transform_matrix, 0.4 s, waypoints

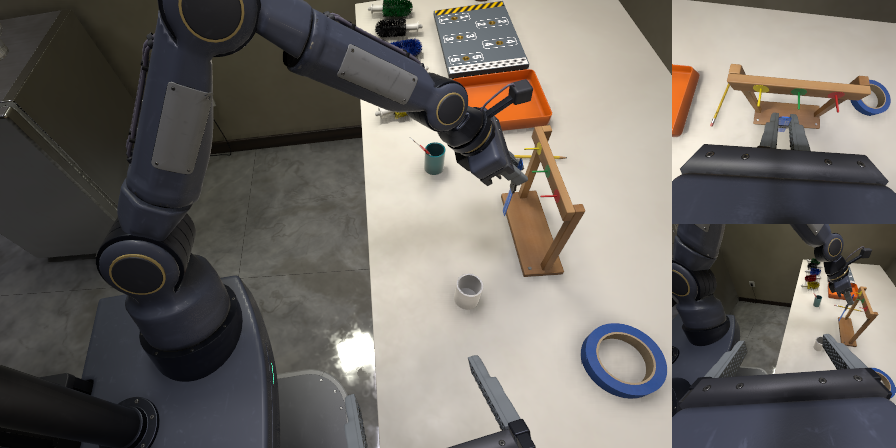R 383 -52 334, -8 87 -48, 99 13 8, 110. L 633 297 174, 64 -7 -77, -11 -99 0, 14. Camera 360 -133 747, -6 56 -82, 98 -11 -15
right matrix: -0.128 0.989 -0.078 0.383 0.473 0.130 0.871 -0.052 0.872 0.075 -0.485 0.334; gripper: 0.110
left matrix: 0.763 -0.113 0.637 0.633 -0.086 -0.994 -0.073 0.297 0.641 0.001 -0.768 0.174; gripper: 0.014

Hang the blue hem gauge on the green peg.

right matrix: -0.129 0.989 -0.077 0.383 0.473 0.130 0.872 -0.052 0.872 0.076 -0.484 0.334
left matrix: 0.763 -0.113 0.636 0.637 -0.086 -0.994 -0.073 0.280 0.640 0.001 -0.768 0.173; gripper: 0.011
